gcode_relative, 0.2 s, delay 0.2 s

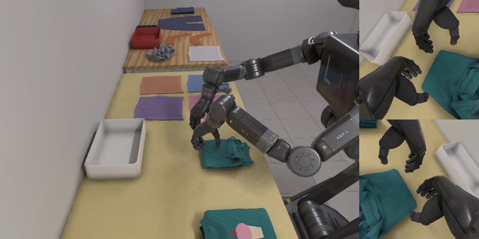R 544 -59 111, -24 0 -97, 82 54 -20, 50, tips 15 14 124, 21 79 125, 4 79 126, -13 80 122, -28 82 109. L 544 60 111, -24 0 -97, -82 53 20, 50, tips 15 -14 124, 21 -79 125, 4 -80 125, -13 -80 121, -27 -82 109. Base. Camera 661 999 823, 0 -85 -53, -100 2 -3

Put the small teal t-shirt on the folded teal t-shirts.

T1 G91 G1 X7.5 Y0.7 Z-12.3 A-0.1 B4.6 C-0.2 S50.0
T2 G91 G1 X7.8 Y-0.6 Z-12.6 A0.0 B4.5 C-0.3 S50.2
